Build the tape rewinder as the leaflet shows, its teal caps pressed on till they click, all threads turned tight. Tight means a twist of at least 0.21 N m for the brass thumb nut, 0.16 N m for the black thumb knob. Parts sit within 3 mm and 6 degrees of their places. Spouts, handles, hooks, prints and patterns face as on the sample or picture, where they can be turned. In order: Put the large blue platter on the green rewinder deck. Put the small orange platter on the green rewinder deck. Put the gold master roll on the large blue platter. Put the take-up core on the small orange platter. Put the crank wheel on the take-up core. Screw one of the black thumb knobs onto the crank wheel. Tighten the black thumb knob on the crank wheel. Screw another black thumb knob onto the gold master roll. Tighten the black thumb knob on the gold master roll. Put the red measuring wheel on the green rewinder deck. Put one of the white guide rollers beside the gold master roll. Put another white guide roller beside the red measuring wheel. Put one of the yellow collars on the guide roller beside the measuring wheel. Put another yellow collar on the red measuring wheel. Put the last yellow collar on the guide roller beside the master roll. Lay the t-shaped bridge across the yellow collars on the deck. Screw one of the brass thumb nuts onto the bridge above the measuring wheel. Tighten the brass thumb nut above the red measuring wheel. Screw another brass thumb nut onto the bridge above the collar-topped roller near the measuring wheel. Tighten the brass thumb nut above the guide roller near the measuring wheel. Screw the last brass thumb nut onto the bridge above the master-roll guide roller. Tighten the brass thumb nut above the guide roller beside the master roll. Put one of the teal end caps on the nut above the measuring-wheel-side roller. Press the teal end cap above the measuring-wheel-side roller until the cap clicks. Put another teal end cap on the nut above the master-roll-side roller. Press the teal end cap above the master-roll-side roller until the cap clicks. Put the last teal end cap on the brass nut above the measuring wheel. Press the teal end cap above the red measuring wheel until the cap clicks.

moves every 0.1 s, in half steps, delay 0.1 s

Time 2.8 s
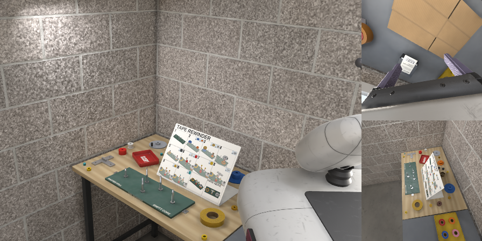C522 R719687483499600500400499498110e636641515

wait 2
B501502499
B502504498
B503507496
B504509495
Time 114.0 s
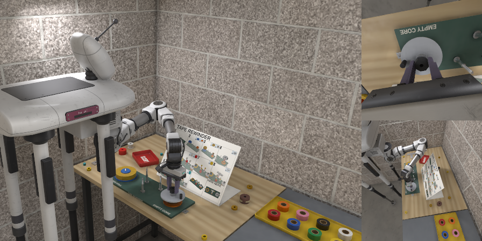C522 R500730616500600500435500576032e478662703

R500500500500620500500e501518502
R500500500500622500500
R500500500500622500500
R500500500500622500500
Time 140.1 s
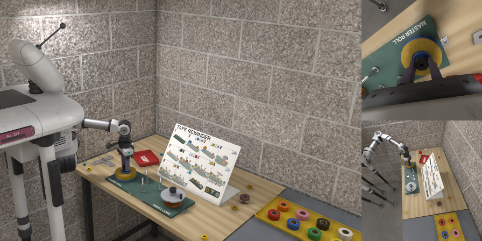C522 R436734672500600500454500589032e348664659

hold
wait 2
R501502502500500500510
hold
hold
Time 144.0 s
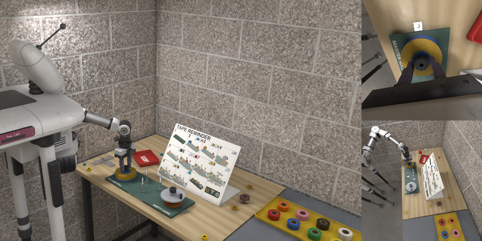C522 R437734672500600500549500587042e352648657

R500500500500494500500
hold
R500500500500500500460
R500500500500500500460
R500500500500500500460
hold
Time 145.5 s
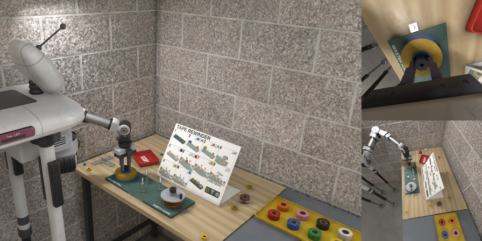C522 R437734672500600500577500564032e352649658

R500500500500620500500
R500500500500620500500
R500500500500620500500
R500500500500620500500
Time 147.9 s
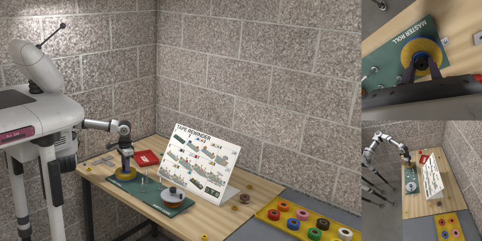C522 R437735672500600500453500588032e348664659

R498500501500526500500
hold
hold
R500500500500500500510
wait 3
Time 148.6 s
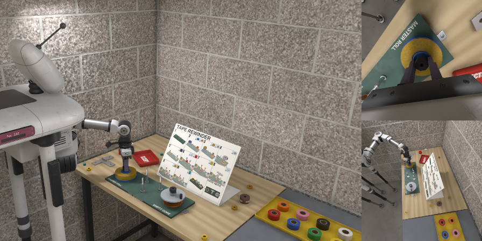C522 R437735672500600500470500595032e348664659

hold
hold
R500500500500494500500
R500500500500464500500
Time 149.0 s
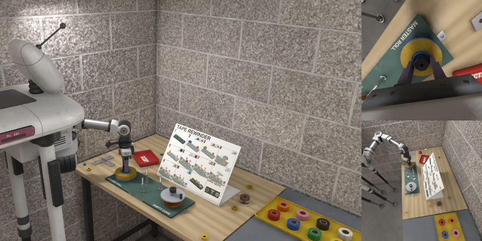C522 R436735672500600500469500595042e348664659

R500500500500430500500
R500500500500402500500
R500500500500388500500
R500500500500380500500e500500500
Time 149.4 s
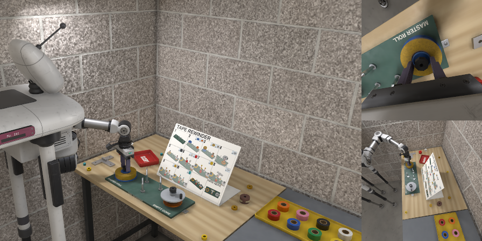C522 R436735672500600500427500569042e349663659

R500502500500380500500
R500502500500380500500
R500500500500380500500
R500500500502378499500
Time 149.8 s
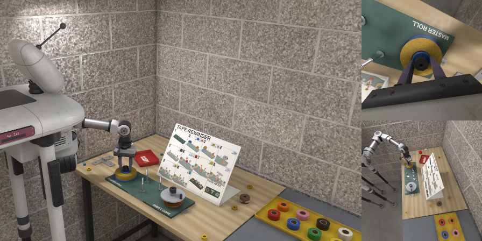C522 R436735672499600500400499503042e349663659

R500500500502378499500
R500500500500380500500
R500498500499380498500
R500500500499380498500
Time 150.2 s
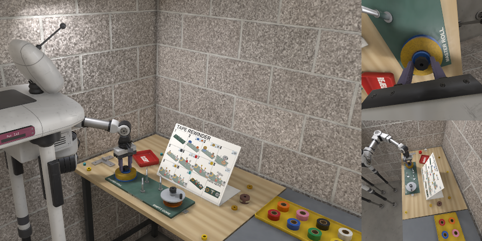C522 R436735672499600500431500428042e349660659

R500500500500378500500
R500500500500378500500
R500500500502380499500e502494499
R500500500502380499500
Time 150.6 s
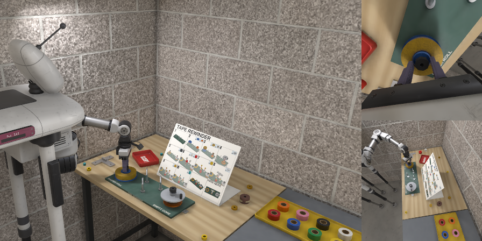C522 R436735672500600500517500401042e349658659

R500500500500380500500
R500500500499380498500
R500500500499380498500
R500498500500378500500
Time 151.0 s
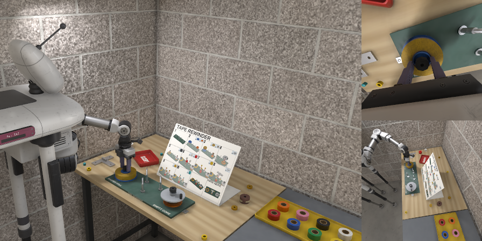C522 R436735672500600500584500446042e350655658

R500500500500378500500
R500500500500380500500
R500500500500380500500e504488499
R503500500500380500500
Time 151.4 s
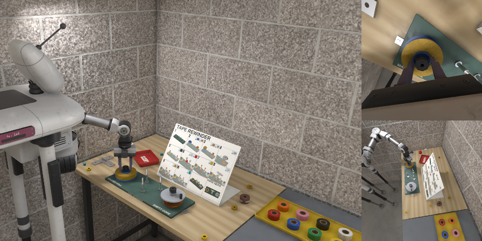C522 R436735672500600500599500516042e351653658

R500500500500384500500
R500500500500404500500
R500500500500432500500
R500500500500464500500
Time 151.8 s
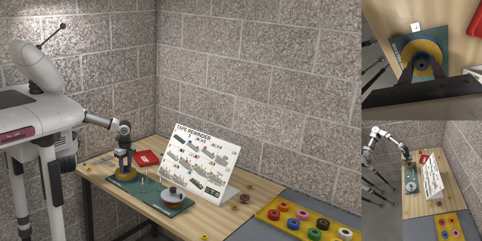C522 R436735672500600500555500584042e352649658

R500500500500486500500
hold
R500500500500500500460
R500500500500500500460
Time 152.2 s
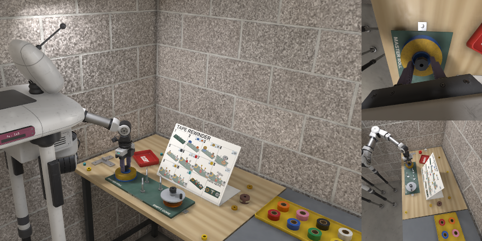C522 R437735672500600500546500589042e352649658

R500500500500500500460
hold
R500500500500500500461
hold
R500500500500506500500
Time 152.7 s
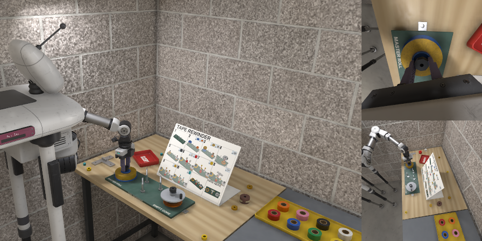C522 R436735672500600500546500589032e352649658

R500500500500536500500
R500500500500570500500
R500500500500598500500
R500500500500612500500
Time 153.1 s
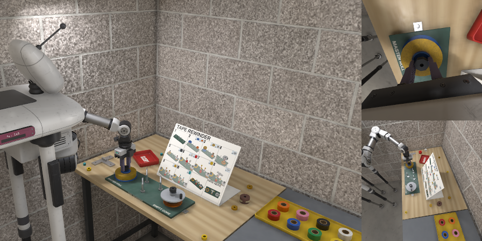C522 R436735672500600500571500571032e352650658

R500500500500620500500e491522502
R500500500500622500500
R500500500500622500500
R500500500500620500500
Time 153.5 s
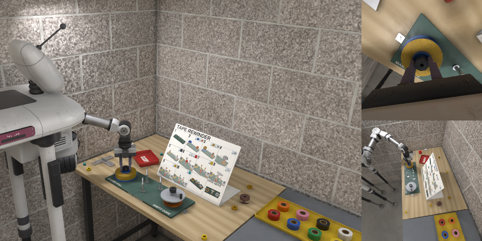C522 R437735672500600500600500496032e350654658

R500500500501620502500
R500500500501620502500
R500500500500622500500
R498500501501622502500
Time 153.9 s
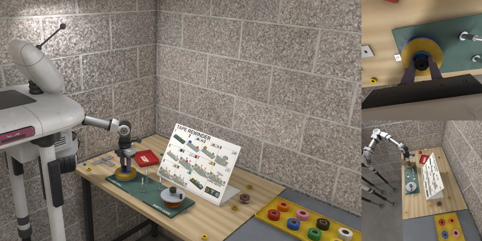C522 R437735672500600500573500431032e350656659

R498500501501620502500
R498500501501620502500
R498500501501620502500
R498500501501622502500e496514501
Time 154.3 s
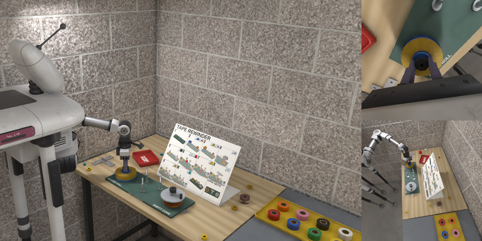C522 R437735672500600500488500401032e349659659

R498500501501622502500
R498500501500622500500
R498500501500620500500
R498500501503620500500
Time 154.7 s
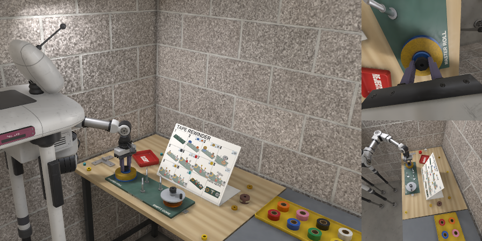C522 R437735672500600500424500435032e349661659

R498500501502620499500
R498500501500622500500
R498500501500620500500
R498500501500620500500
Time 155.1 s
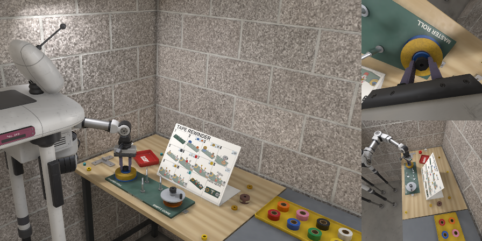C522 R437735672500600500401500512032e349663659

R498500501500620500500
R498500501500618500500
R500500500500596500500
R500500500500568500500
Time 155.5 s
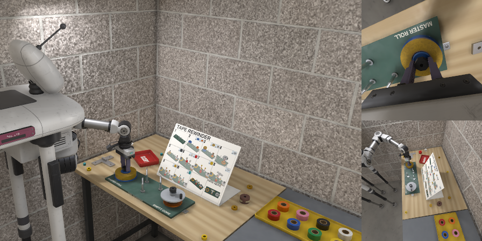C522 R437735672500600500441500581032e348664659

R500500500500536500500
hold
hold
R498500501500500500500
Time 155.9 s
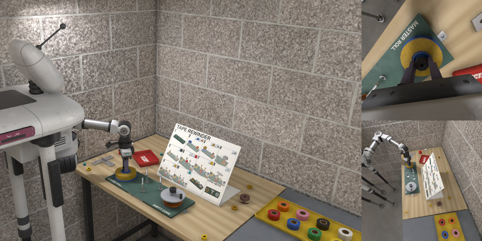C522 R437735672500600500469500595032e348664659

hold
hold
R500500500500500500510
hold
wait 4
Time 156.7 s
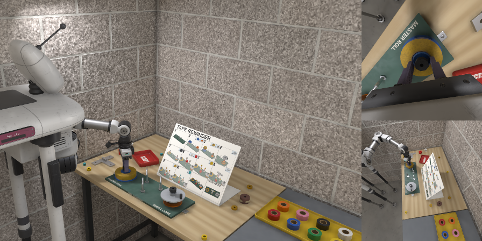C522 R436735672500600500469500595042e348664659

R500500500500480500500
R500500500500442500500
R500500500500406500500e500500500
R500500500500388500500
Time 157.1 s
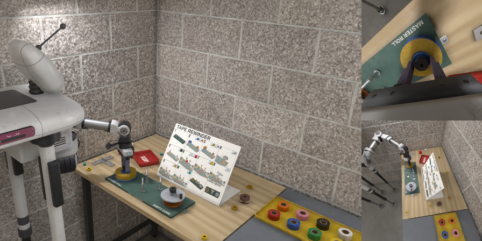C522 R436735672500600500447500585042e348664659

R500500500500382500500
R500500500500380500500
R500500500500378500500
R500500500500378500500
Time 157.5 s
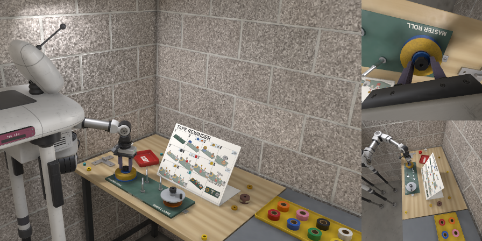C522 R437735672500600500402500519042e349663659

R500500500500380500500e500498500
R500500500500380500500
R500500500502380499500
R500500500502378499500
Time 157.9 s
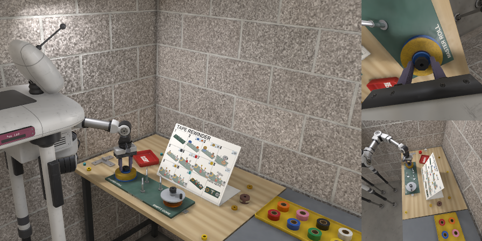C522 R437735672499600500426500432042e349661659

R500500500499380498500
R500500500499380498500
R500500500500388500500
R500500500500402500500
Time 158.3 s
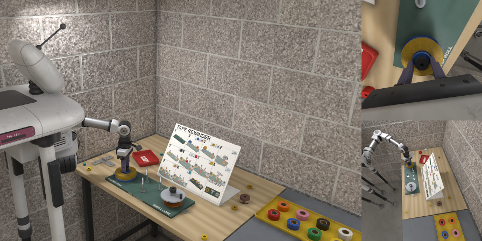C522 R436735672500600500499500400042e349659659

R500500500500430500500
R500500500500464500500
hold
hold
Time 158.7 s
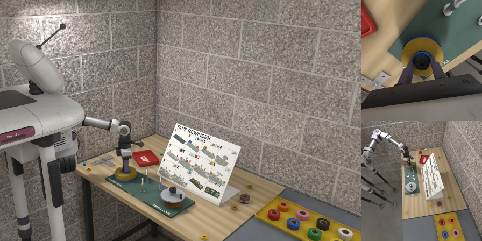C522 R436735672500600500530500405042e350658659

R500500500500500500460
R500500500500500500460
R500500500500500500460
hold
R500500500500500500460
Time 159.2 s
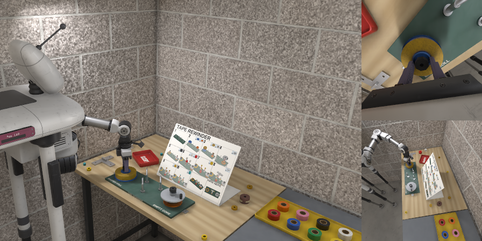C522 R437735672500600500530500405034e350658659

hold
R500500500500524500500
R500500500500564500500
R500500500500598500500
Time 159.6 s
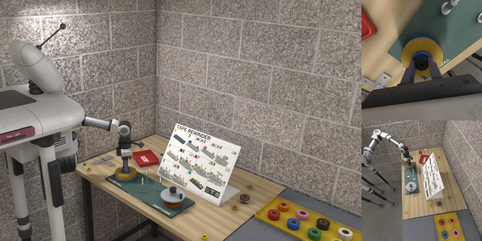C522 R437735672500600500520500402032e350658659

R500500500500614500500
R500500500500620500500e496518501
R500500500500620500500
R500500500500620500500
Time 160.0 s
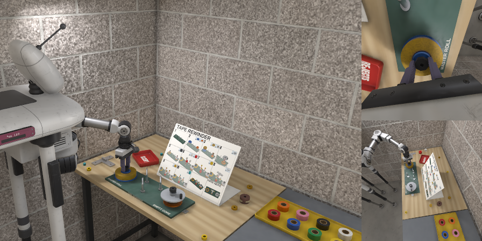C522 R437735672500600500437500422032e349661659

R500500500500620500500
R500500500500622500500
R500500500500622500500
R500500500501610502500
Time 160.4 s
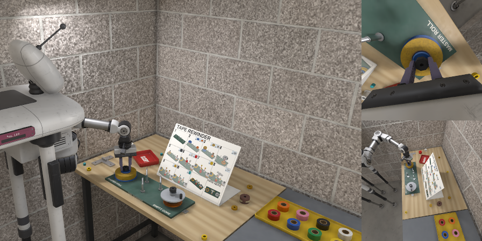C522 R437735672500600500401500484032e349662659

R500500500501590502500
R500500500500568500500
R498500501500548500500
R498500501501530502500
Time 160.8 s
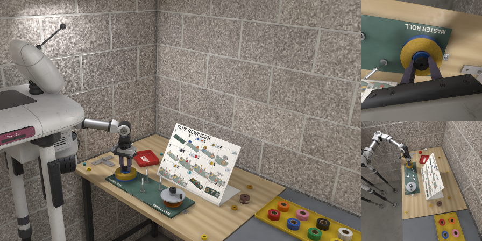C522 R437735672500600500408500539033e349663659

hold
R499500498
R499500498500504500500
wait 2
R499500498500502500514
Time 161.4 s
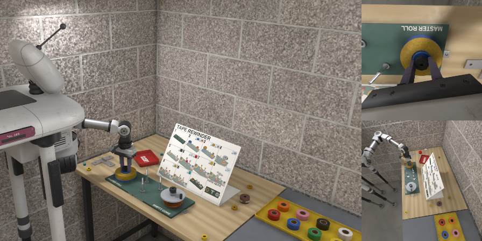C522 R437735672500600500412500547033e349663659

hold
hold
hold
hold
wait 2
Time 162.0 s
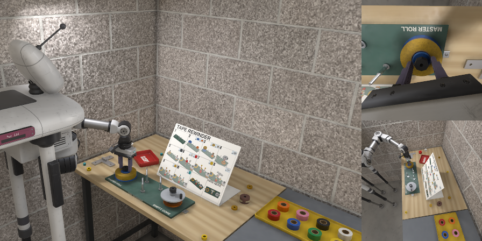C522 R437735672500600500412500548047e348663659

hold
R500488500
R501474502
R508468509500498500500
R515470524500496500523
R517476554500490500500
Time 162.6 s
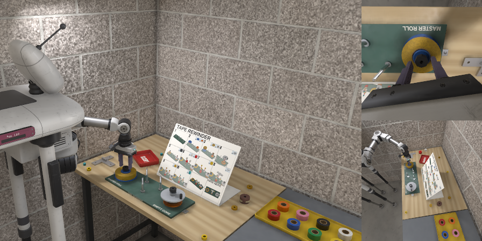C522 R437731673500600500412500548047e349661659

R514482583500486500500
R501492599500480500500
R487502607500478500500
R477510608500478500500
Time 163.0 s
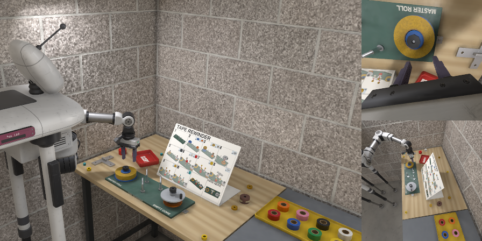C522 R440727687500600500408500540062e354661661

R471514607500478500500
R467516605501476502500
R463518604503474500500
R463520604503476500500
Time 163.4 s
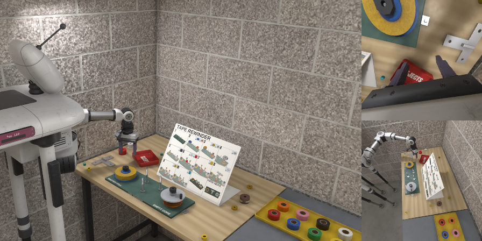C522 R434730708500600499403500524070e357663663

R463524601502476499500
R463526601500478500500
R463528598501478502500
R468526591503482500500
